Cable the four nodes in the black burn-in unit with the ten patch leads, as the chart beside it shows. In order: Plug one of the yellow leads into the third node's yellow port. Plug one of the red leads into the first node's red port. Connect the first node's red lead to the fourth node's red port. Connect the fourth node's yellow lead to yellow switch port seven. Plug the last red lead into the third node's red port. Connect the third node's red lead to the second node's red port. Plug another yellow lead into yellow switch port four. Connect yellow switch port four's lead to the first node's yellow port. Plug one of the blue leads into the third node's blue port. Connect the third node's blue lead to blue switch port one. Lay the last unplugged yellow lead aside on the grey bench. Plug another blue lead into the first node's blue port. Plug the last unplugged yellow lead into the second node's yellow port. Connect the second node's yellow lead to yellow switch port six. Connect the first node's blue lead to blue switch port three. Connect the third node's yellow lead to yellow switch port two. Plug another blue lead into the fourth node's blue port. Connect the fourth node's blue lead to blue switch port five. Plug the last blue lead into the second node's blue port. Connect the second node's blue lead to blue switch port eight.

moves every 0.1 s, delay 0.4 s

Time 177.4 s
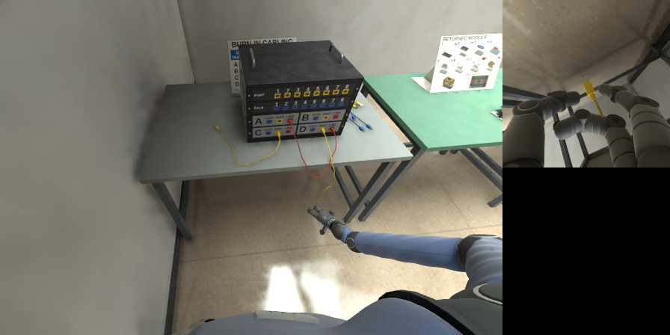C549 R594787407485561578412455518000t500480669i515528678m485475619e649643293 E493549

Rt500522489
Rt500522488
Rt500520489
Rt500518490
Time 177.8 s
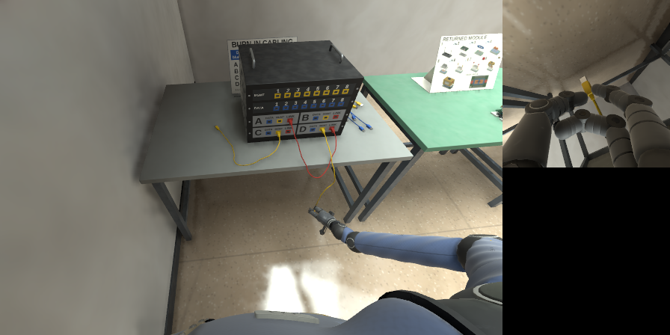C549 R594787407485561578412455518000t500492670i515518675m485475619e649643293 E493549

hold
hold
R500492492
R501484483
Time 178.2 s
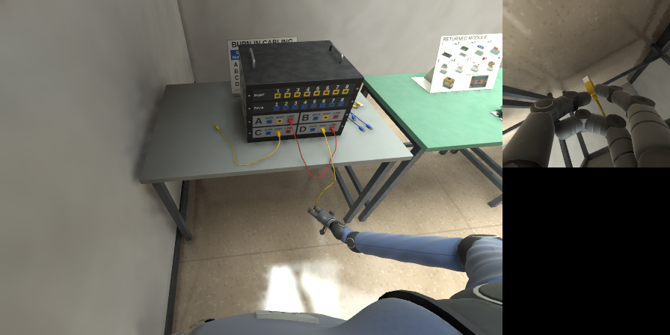C549 R594787407485561578412455518000t500498670i515522676m485475619e649643293 E493549

R503473475500498499500
R503463471500496498500e530469490
R503455474499494497500e533460493
R502450480499491496500e533456494
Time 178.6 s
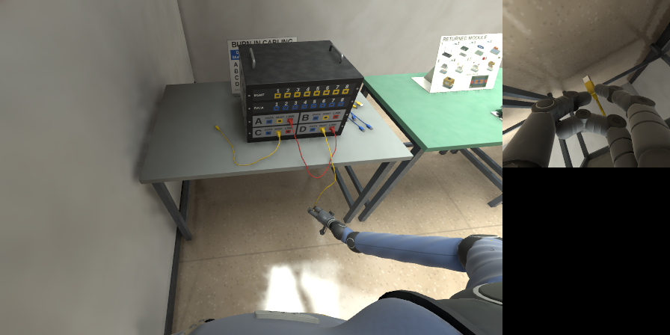C550 R594786406485561578412455518000t500498671i515523676m485476619e650643292 E493549

R501447489499489494500e531454496
R501444494499486493500e529452497
R500443498499485493500e526451497
R500444499500485492500e523453496
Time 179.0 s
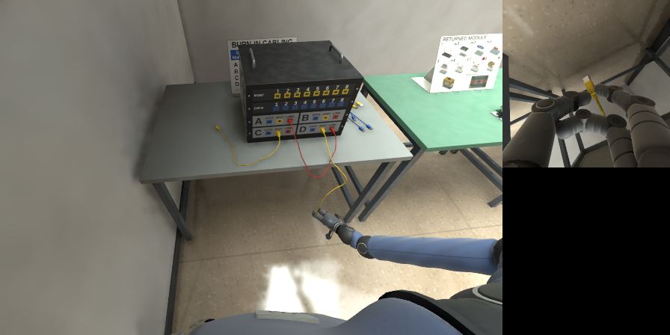C549 R596774396484562577411457515000t500498671i515523676m485476619e663630288 E493549

R499443501500484491500
R499442501500483491500
R499442501500483490500
R499443500500482488500
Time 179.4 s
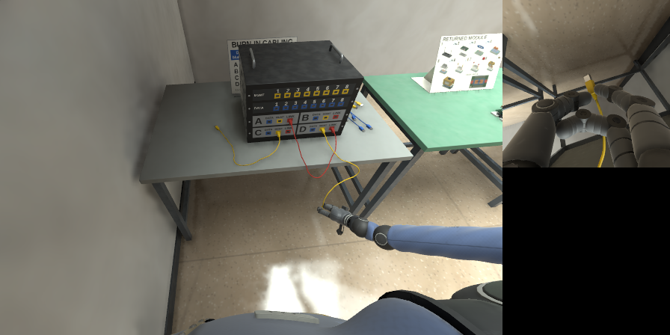C549 R596749391476565572406467498000t500498671i515522676m485476620e675609286 E493549

R500442501501481487500
R500443501502480486500
R499444501503480484500
R499445501504479483500
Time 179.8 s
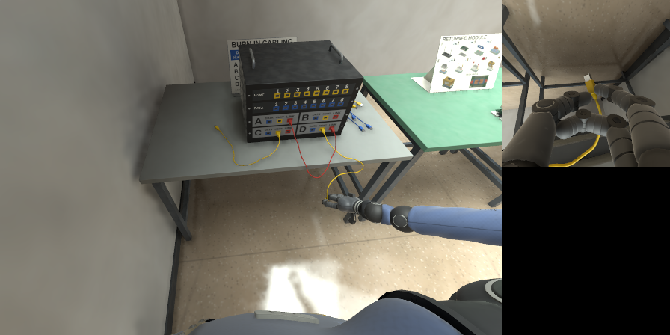C549 R596726391470569566405481477000t500498671i515522676m485476620e683590283 E493549

R499446500506479484500
R499446500507479485500
R499446500507480485500
R499446500507480484500
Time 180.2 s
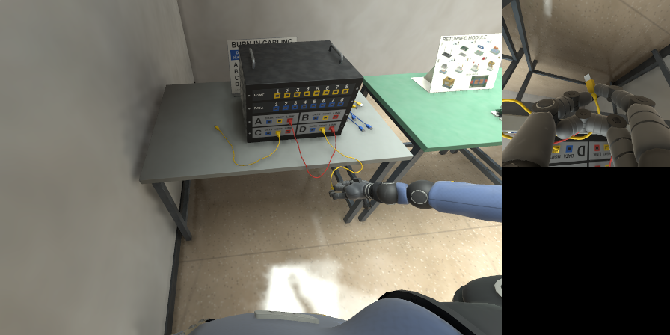C549 R596703391468573560413502451000t500498671i515522676m485476620e688575277 E493549

R498446501507480484500
R499445501508480484500
R499447500508481484500
R499448499508481484500
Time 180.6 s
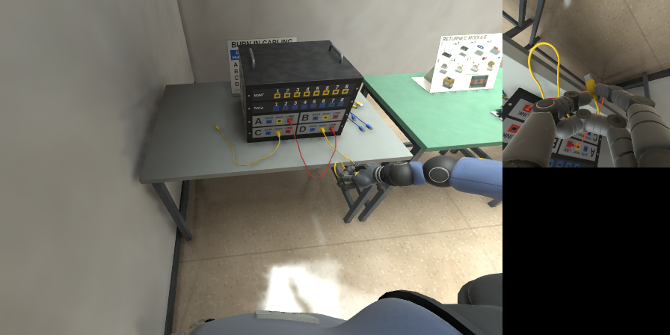C549 R596681391467575558434526429000t500498671i515522676m485476620e691564271 E493549

R498448499509482484500
R498448500510483483500
R498449499512483484500
R499449499513483485500e503487480
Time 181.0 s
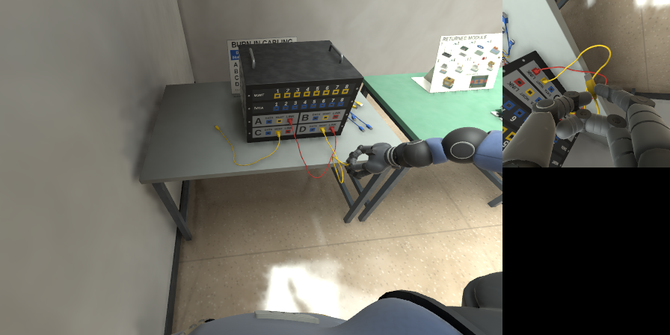C549 R596658392469576557465547419000t500498671i515522676m485476620e693556266 E493549

R499450499515483487500e503487476
R498452502515483488500e502487477
R497466515512483487500e500497498
R495481531509483484500e498512523
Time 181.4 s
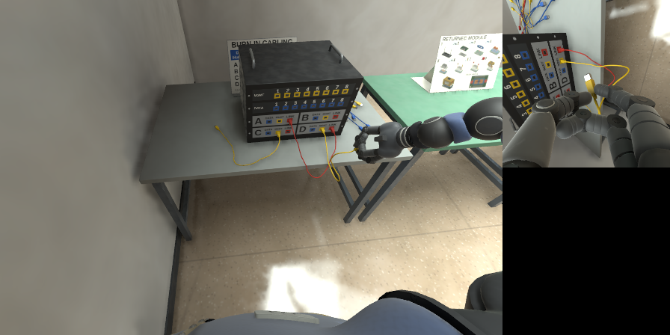C549 R596637392472574561499564423000t500498671i515522676m485476620e693551261 E493549

R494491544506484481500
R493496547503485480500
R492498546501486479500
R493497542500487478500
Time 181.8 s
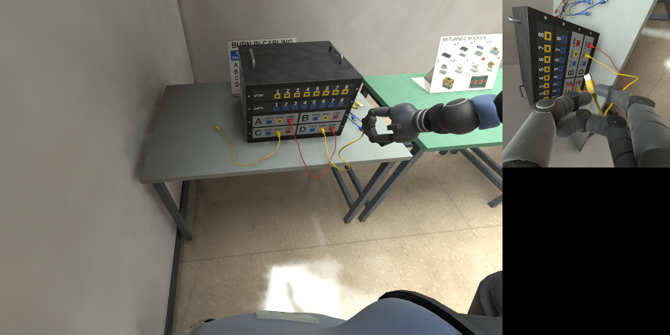C549 R596619395469567568531575441000t500498671i515522676m485476620e694547256 E493549

R494500533498488478500e479516559
R495505525497490480500
R495506523498494487500
R495508523
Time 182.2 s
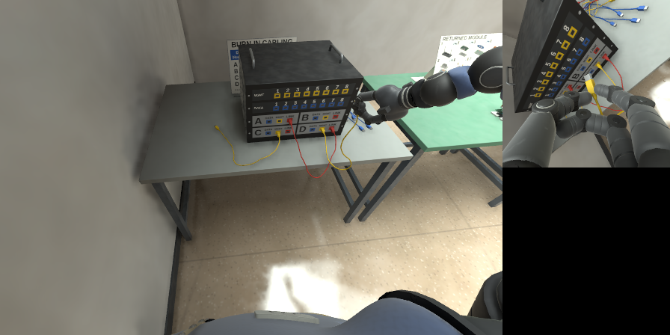C550 R593617413472571565563564456000t500498671i515522676m485476620e690558277 E493549

R497506524
R497506524500501499500
R495505525
R495505525
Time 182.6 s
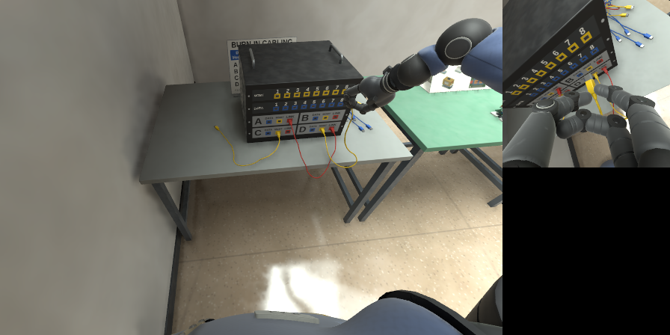C550 R592620426482579559584544467000t500498671i515522676m485476620e682564299 E493549

R496504522
R497503518
R498500510
hold
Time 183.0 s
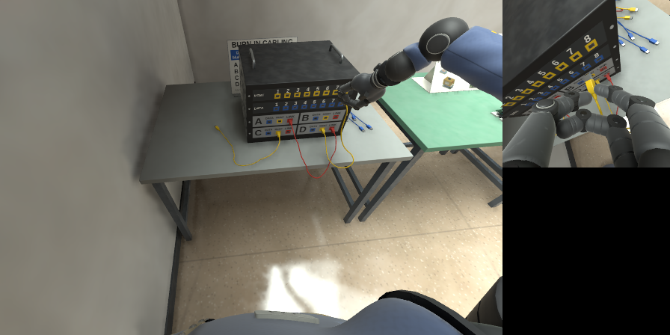C550 R590623437483579558584543467000t500498671i515522676m485476620e677568308 E493549

hold
R499498499
hold
hold
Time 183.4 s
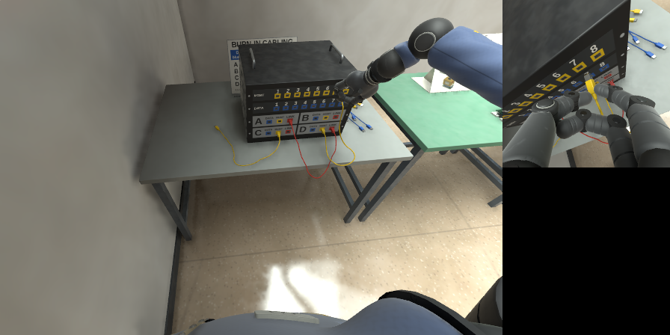C550 R590625445483579558584543466000t500498671i515522676m485476620e673570313 E493549

hold
hold
R500497499498497503500
R500497500496495506500
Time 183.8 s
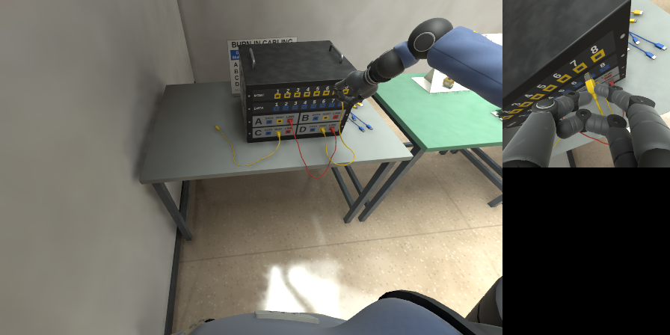C550 R590625446483579559584543466000t500498671i515522676m485476620e673570313 E493549

R500496500494494508500
R500497500494494508500
R500496501494493508500
R500497500494493508500
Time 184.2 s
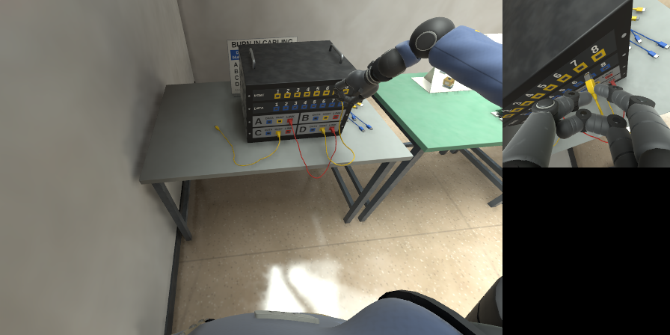C550 R590625446480580557584544468000t500498671i515522676m485476620e674570313 E493549

R500496500494494508500
R500497500495495507500
R500497500497497504500
hold
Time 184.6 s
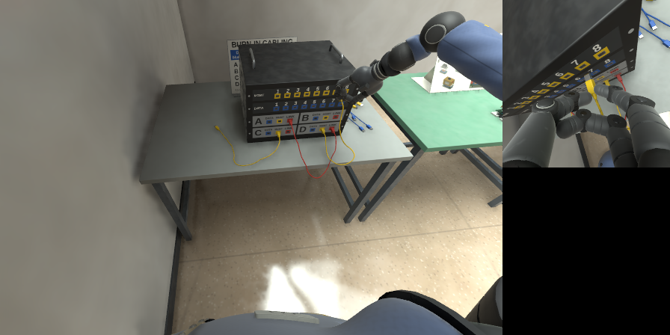C550 R590624446466581547581551471000t500498671i515522676m485476620e673570313 E493549

hold
R499498498500500500500
R499498500
R499498505499499500500
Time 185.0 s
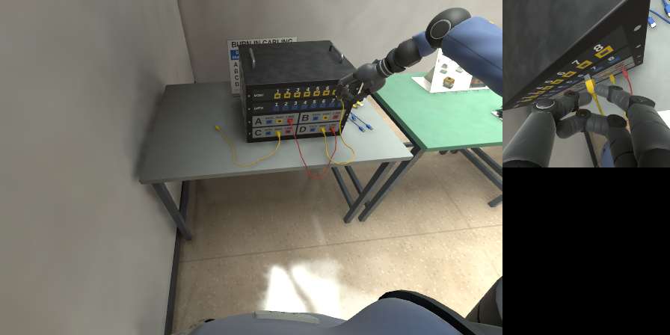C550 R590623446456581540578556473000t500498671i515522676m485476620e672570315 E493549

R499498508
R499498506
R499498501499500500500
hold
hold
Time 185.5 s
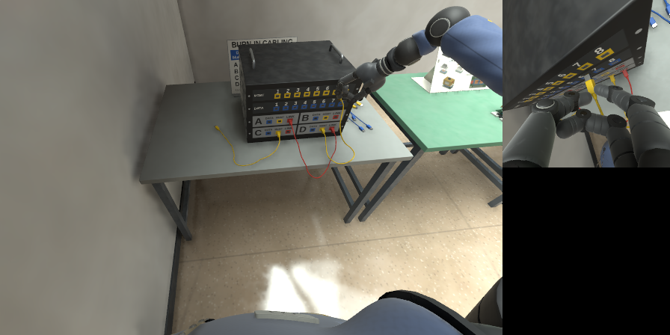C550 R590623448456581539578556473000t500498671i515522676m485476620e672570316 E493549

R499498499
hold
hold
hold
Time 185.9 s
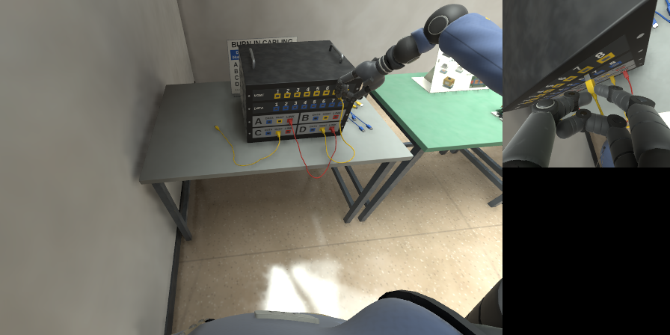C550 R590623449456581538578556472000t500498671i515522676m485476620e670570318 E493549

hold
R499498500501500499500
R498498501
R498498502501501499500
R498498503501501499500
R498498502
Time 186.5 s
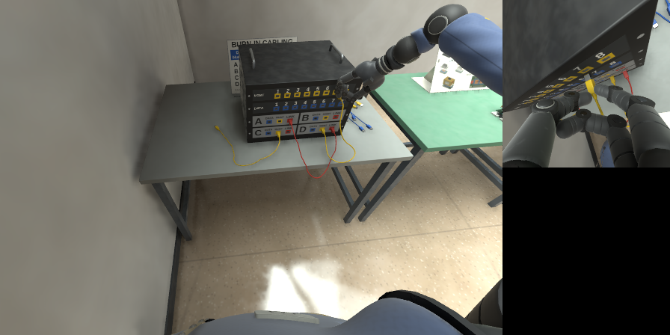C550 R590623449456581538578556472000t500498671i515522676m485476620e670570318 E493549

R499499501
R499499501500500501500
R499498501500500502500
R499498501500500502500
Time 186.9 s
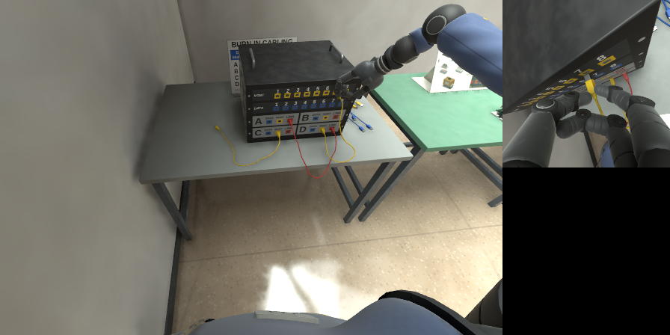C550 R590623450457581539579555472000t500498671i515522676m485476620e670570319 E493549

R499498501
R498498501
R498498501501500497500
R498499501501500495500
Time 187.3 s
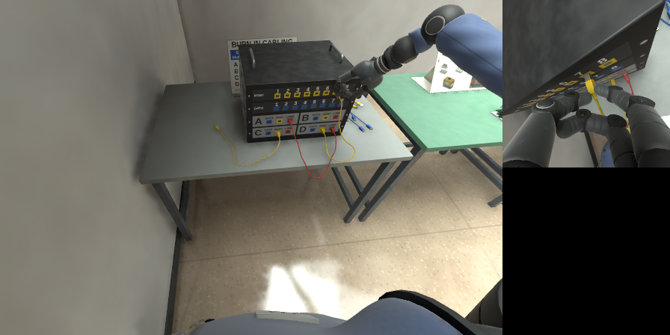C550 R589624451456581539578556472000t500498671i515522676m485476620e669570319 E493549

R498499500501500495500
R498498500
hold
R499498501500500501500
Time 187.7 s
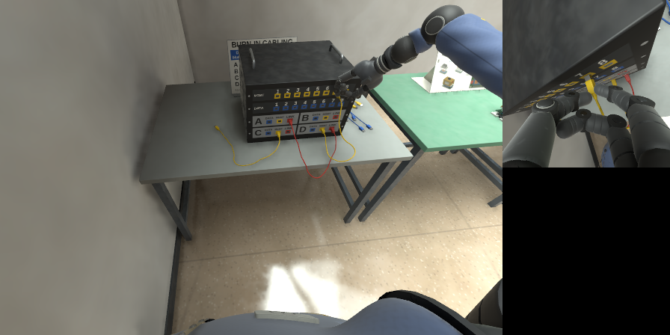C550 R589624452456581539578556472000t500498671i515522676m485476620e669570320 E493549

R499499501500500503500
hold
R499498500500500501500
hold
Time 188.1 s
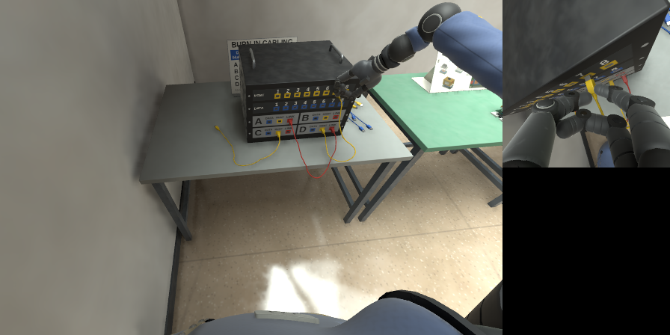C550 R589624452460582540581553473000t500499671i515522676m485476620e668570321 E493549

hold
hold
R499499499504503501500
R499499499509505503500
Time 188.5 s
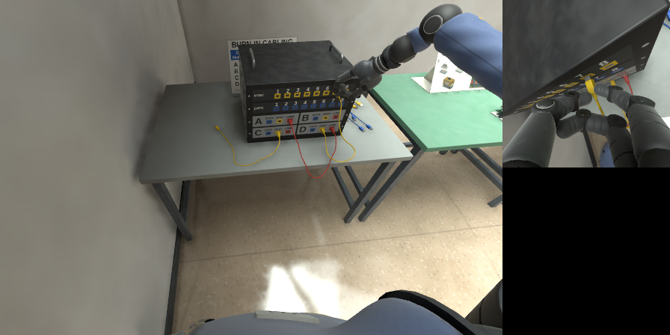C550 R589624453457581539579555472000t500499671i515522676m485476620e668570321 E493549

R499499498511506504500
R500499498511506504500
R500498499510506504500
R499498499511507504500t500498498
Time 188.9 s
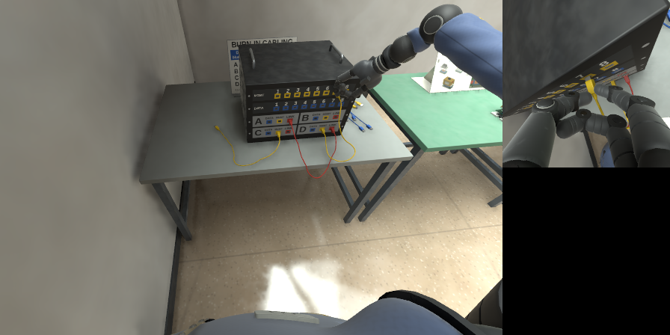C550 R589624453457580541578556472000t500498671i515522676m485476620e670571319 E493549

R500498499511507504500t500493500
R500498499511506504500t500489500
R499498499511506504500t500493499
R497498499511506504500t500499498
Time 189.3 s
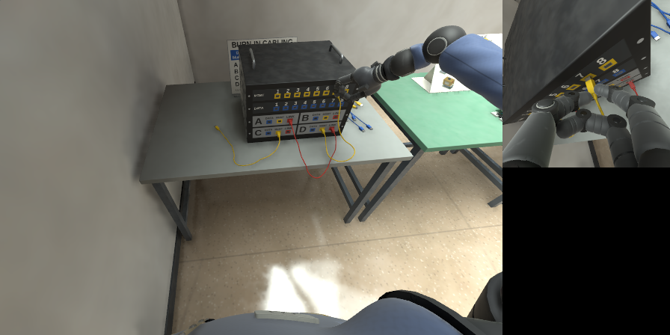C550 R589624453458571556573563474000t500498671i515523676m485476620e676573309 E493549

R496496499508504502500t500508495
R496495499504501501500
hold
Rt500517493
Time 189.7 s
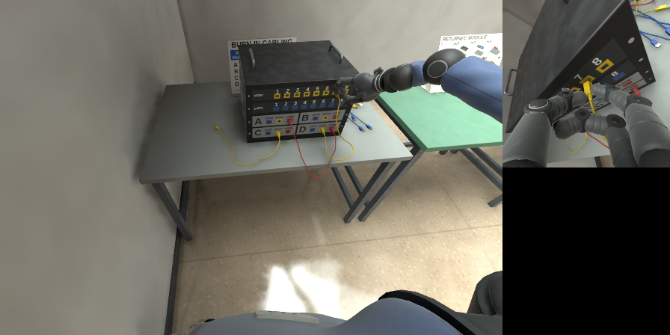C550 R589625453460561569567570477000t500488670i515516675m485475619e680574300 E493549

Rt500521489
Rt500521488
Rt500521488
Rt500518488
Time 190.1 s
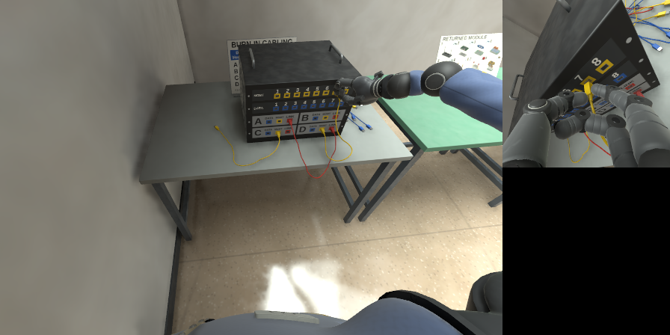C550 R589625453462555574565573478000t500491668i515518675m485475619e681575297 E493549

Rt500512491
Rt500497502
Rt500492505
R498498498t500491506
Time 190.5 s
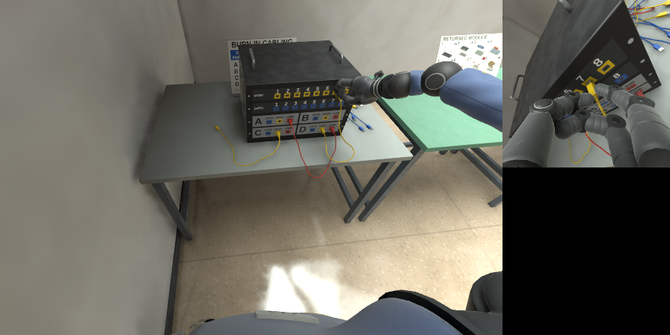C550 R589624453462555574565573479000t500505662i515518675m485476619e681575297 E493549

R500499498t500493505
R500500500
R498500502
R496499504
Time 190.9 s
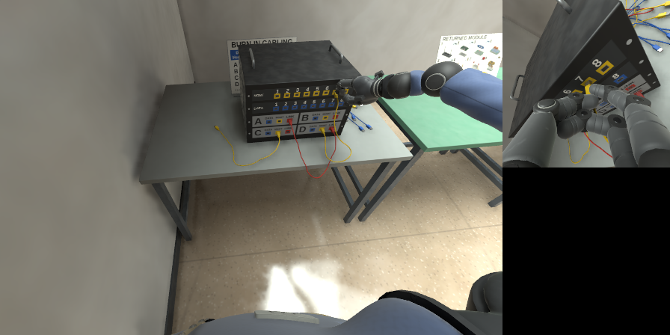C550 R589624453462555574565573479000t500508660i515514674m485477620e681575297 E493549

R496499506t500496503
R495499507
R495500508t500493504
R494500508t500491504
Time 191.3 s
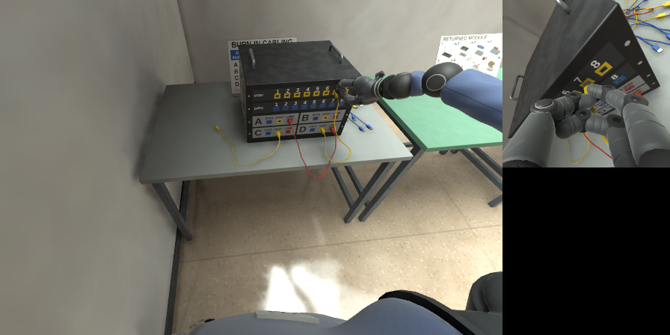C550 R590625453462555574565573479000t500504662i515510673m485476619e681575297 E493549

R495501507t500495504
R496501504t500498504
Rt500500504
R497500502t500499504
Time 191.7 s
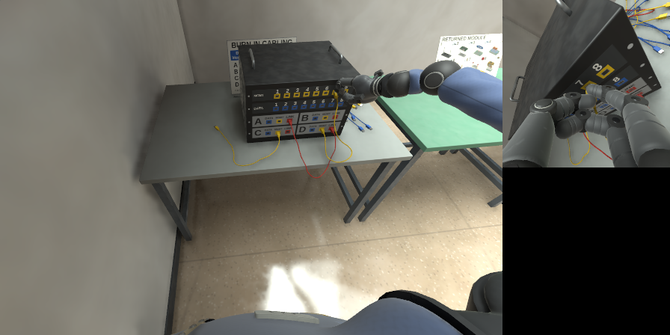C549 R590624456462555574565573479000t500502661i515509672m485475619e680576299 E493549

R499501499
R500501496
R501501494
R500501493
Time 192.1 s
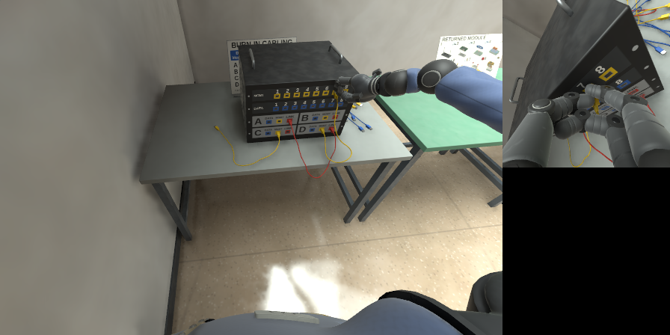C549 R589624457462555574565573479000t500501661i515507671m485475619e679576301 E493549

hold
hold
hold
R499500498
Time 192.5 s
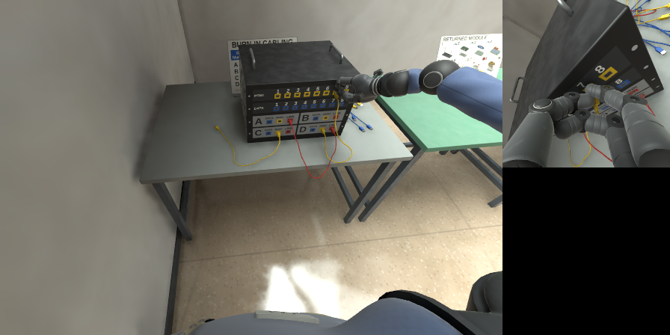C550 R590624456462555575565573479000t500502662i515507672m485475619e680576299 E493549

Rt500490505i500510505
Rt500484506i500518506
hold
Ri500519506
Ri500519505
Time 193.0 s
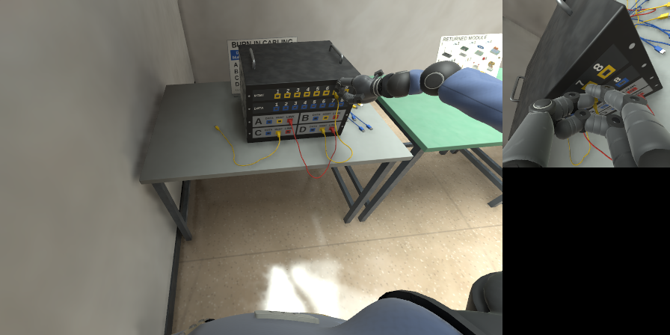C550 R590624455461555574565574479000t500502662i515508672m485475619e681575298 E493549

Ri500509502
Ri500501499
Ri500497499
Ri500496499
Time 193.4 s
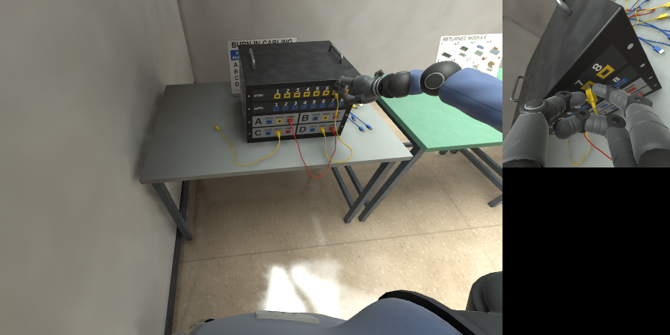C549 R590624455462555574565573479000t500487668i515523678m485475619e681576298 E493549

hold
hold
hold
hold
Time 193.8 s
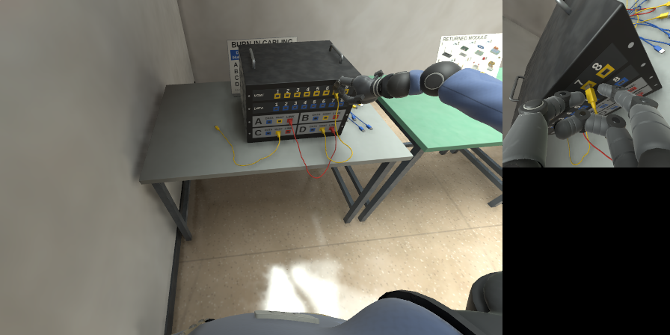C550 R590625455461555574565573479000t500486668i515529678m485475619e681575298 E493549

R499498497
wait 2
R499499499
hold
R498499499500500499500
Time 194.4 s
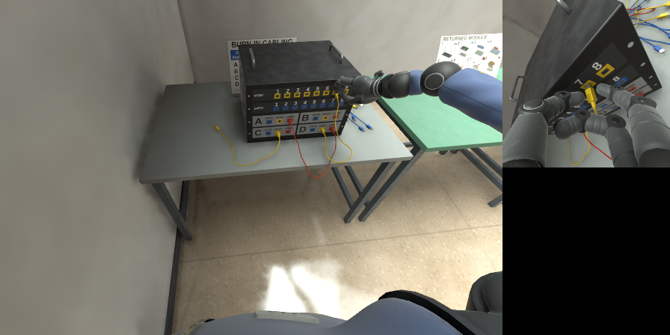C550 R590625454461555574565573479000t500486668i515527678m485475619e681575298 E493549

R497498498500503495500
R496499496500505491500
R496500496500506489500
R496500496500507488500
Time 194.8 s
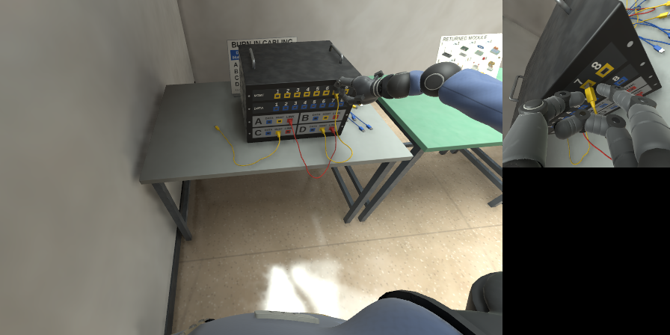C550 R590625454461555574565573479000t500486668i515527678m485475619e681575298 E493549

R497499496499507487500
R496500495499507487500
R496500496500507488500
R496500496500507488500
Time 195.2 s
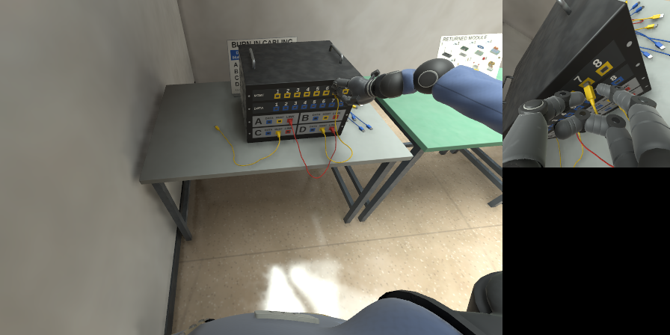C550 R589626454474559576572565475000t500486668i515527678m485475619e680576300 E493549

R496500496499507488500
R496499496499507489500
R497499498500505492500
hold
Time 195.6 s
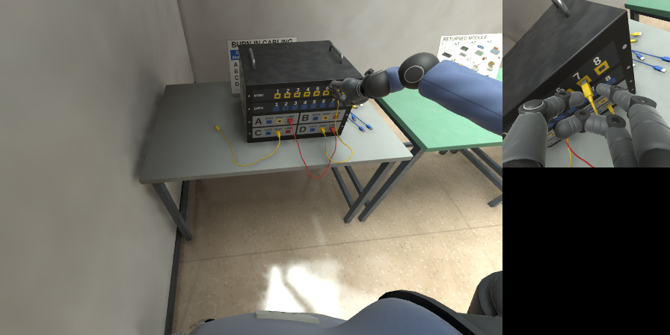C550 R589626452492562578579551468000t500486668i515527678m485475619e676577307 E493549

hold
hold
Rt500512499i500490500
Rt500516497i500481494
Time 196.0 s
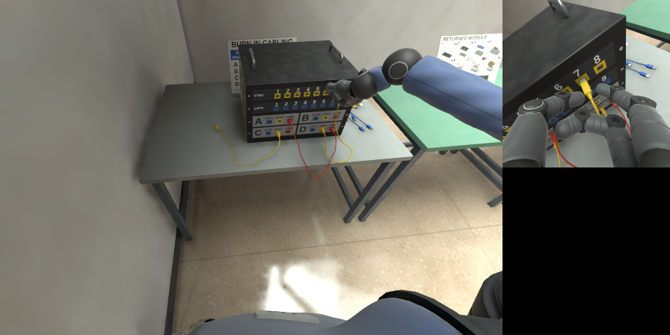C550 R588627451505563578583541462000t500486668i515527678m485475619e671579315 E493549

Ri500481493
Rt500520490i500482492
Rt500522488i500482492
Rt500521488i500482492
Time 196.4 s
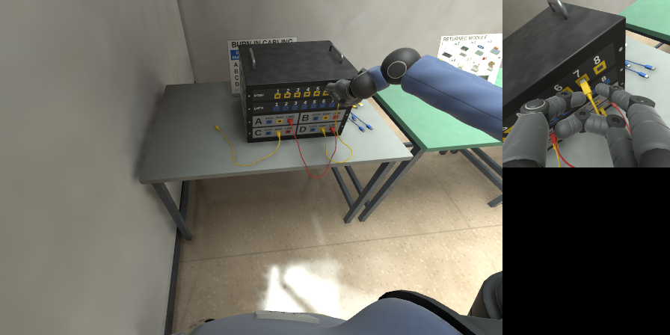C550 R588627452506562578583541461000t500490668i515522678m485475619e670579316 E493549

Rt500521487
Rt500520488
Ri500481491
Rt500518489
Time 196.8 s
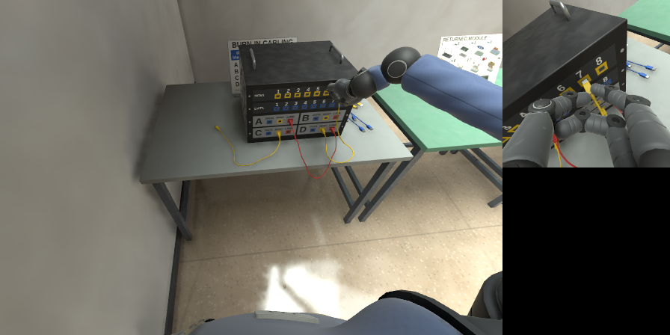C549 R588626452506562578583541461000t500497668i515516676m485475619e671579316 E493549

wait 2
R500502500
R497500502
hold
Rt500497500
Rt500492500
Rt500489501
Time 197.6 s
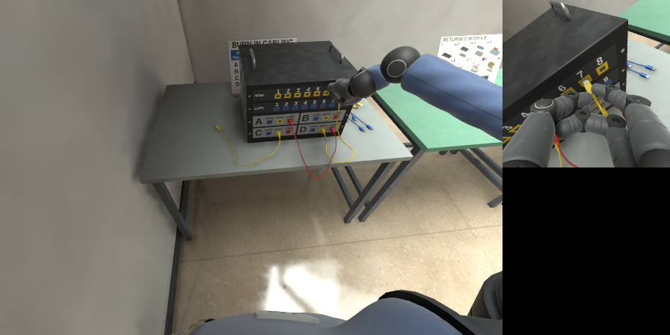C549 R588626452506562578583541461000t500499668i515518676m485475619e670579317 E493549

Rt500489501
R496499502t500494499
R496498504t500502496
R496498505t500511493
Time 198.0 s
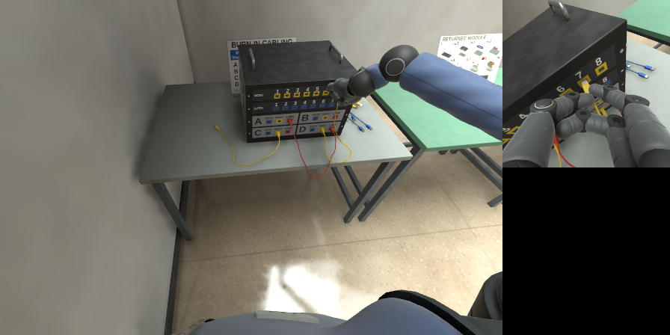C550 R588626452507563578583540460000t500500665i515512674m485475619e669579317 E493549

hold
Rt500507497
Rt500503499
Rt500503498
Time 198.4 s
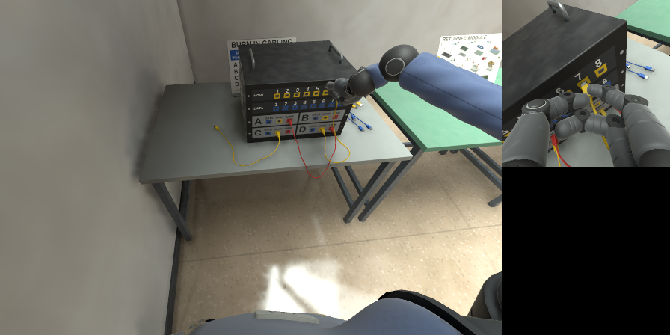C549 R588626453507563578583540460000t500496662i515510673m485475619e669579318 E493549

R495499500
R497498503
R499498505
R498498504
